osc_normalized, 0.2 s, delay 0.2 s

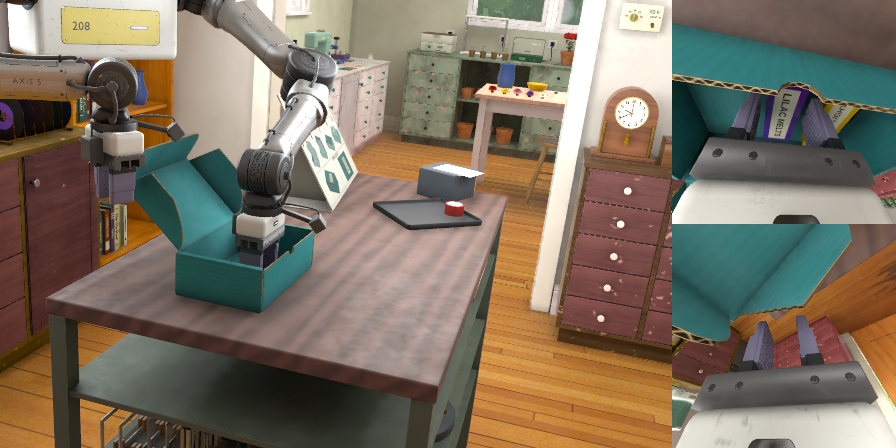R 485 -177 1032, 0 0 -100, 100 8 0, 30. L 566 51 890, 0 0 -100, 52 -85 0, 53. Base. Camera 1555 -657 1371, -71 63 -31, 64 76 8

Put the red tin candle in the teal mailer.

[0.000, 0.000, 0.000, 0.000, 0.000, 0.000, 0.35, -0.034, 0.205, 0.254, -0.002, -0.001, -0.136, -0.41, 0.000, 0.000, 0.000]
